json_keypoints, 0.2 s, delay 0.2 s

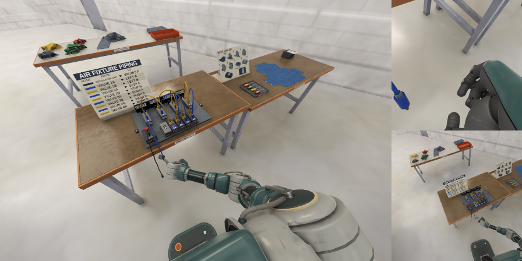R 489 -60 743, 13 26 -96, 50 -85 -17, 15, tips 17 26 106, 17 68 108, 7 43 74, -10 40 66, -21 39 59. Base. Head -23 50. Camera 124 -32 1563, 59 -25 -77, -39 -92 0
{"arm": {"points": [474.1, -91.9, 858.0, 480.5, -45.6, 746.2, 497.8, -75.1, 740.3], "thumb": [17.2, 25.8, 106.0], "index": [17.2, 67.6, 107.7], "middle": [6.5, 43.3, 74.2], "ring": [-9.7, 40.1, 65.6], "little": [-21.2, 38.8, 59.4]}, "base": [0.0, 0.0, 0.000], "head": [-0.398, 0.880]}

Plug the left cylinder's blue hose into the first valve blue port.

{"arm": {"points": [499.8, -63.2, 847.2, 507.6, -14.3, 736.5, 525.5, -44.0, 730.3], "index": [17.4, 68.0, 107.1], "middle": [6.5, 43.3, 73.4], "ring": [-9.8, 40.2, 65.1], "little": [-20.1, 38.4, 58.6]}, "base": [-0.2, -0.1, -0.001], "head": [-0.397, 0.878]}
